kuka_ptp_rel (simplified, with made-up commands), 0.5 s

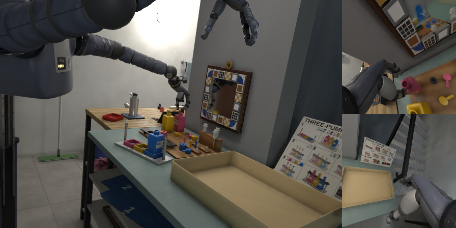R joints 104 30 -64 82 -112 100 -134, 611 -151 507, 0 0 -100, 100 0 0, 96, tips 15 -12 123, 21 106 124, 4 106 125, -13 107 122, -28 104 102. L joints 74 76 -89 72 62 -48 51, 550 643 150, 0 0 -100, -75 -66 0, 39, tips 14 -19 125, 24 -73 125, 7 -74 125, -10 -40 66, -21 -39 60. Torso joints 799. Base. Camera 488 -904 456, 0 98 -22, 99 2 12

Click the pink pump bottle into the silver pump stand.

R: PTP_REL {A1 -0.02, A2 0.06, A3 0.02, A4 0.03, A5 0.02, A6 -0.01, A7 -0.02}
L: PTP_REL {A1 -3.03, A2 -1.38, A3 -0.63, A4 -1.89, A5 -0.79, A6 3.44, A7 1.75}
L: GRIP(39.4)
